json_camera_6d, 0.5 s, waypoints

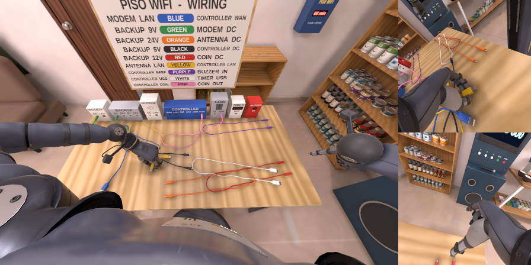R 500 87 505, 4 27 96, 99 10 -8, 72, tips 15 -12 123, 15 106 124, 6 43 74, -10 40 66, -21 39 60. L -224 156 638, -1 67 75, -98 -15 11, 16, tips 15 -32 123, 23 -64 125, 6 -64 124, -10 -43 56, -22 -42 51. Base. Head 13 54. Camera 624, 0 -58 -81
{"right": {"position": [0.500, 0.087, 0.505], "rotation": [0.121, -0.956, 0.267, 0.992, 0.104, -0.076], "gripper": 0.072, "thumb": [0.015, -0.012, 0.123], "index": [0.015, 0.106, 0.124], "middle": [0.006, 0.043, 0.074], "ring": [-0.010, 0.040, 0.066], "little": [-0.021, 0.039, 0.060]}, "left": {"position": [-0.224, 0.156, 0.638], "rotation": [-0.186, 0.731, -0.657, -0.983, -0.147, 0.115], "gripper": 0.016, "thumb": [0.015, -0.032, 0.123], "index": [0.023, -0.064, 0.125], "middle": [0.006, -0.064, 0.124], "ring": [-0.010, -0.043, 0.056], "little": [-0.022, -0.042, 0.051]}, "base": [0.000, 0.000, 0.000], "head": [0.226, 0.948]}

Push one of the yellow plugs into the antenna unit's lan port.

{"right": {"position": [0.500, 0.087, 0.505], "rotation": [0.121, -0.956, 0.267, 0.992, 0.104, -0.075], "gripper": 0.072, "thumb": [0.015, -0.012, 0.123], "index": [0.016, 0.106, 0.124], "middle": [0.006, 0.043, 0.074], "ring": [-0.010, 0.040, 0.066], "little": [-0.021, 0.039, 0.060]}, "left": {"position": [-0.226, 0.152, 0.629], "rotation": [-0.185, 0.729, -0.659, -0.983, -0.152, 0.108], "gripper": 0.017, "thumb": [0.015, -0.031, 0.123], "index": [0.023, -0.063, 0.125], "middle": [0.007, -0.064, 0.124], "ring": [-0.010, -0.042, 0.057], "little": [-0.022, -0.041, 0.052]}, "base": [0.000, 0.000, 0.000], "head": [0.227, 0.948]}
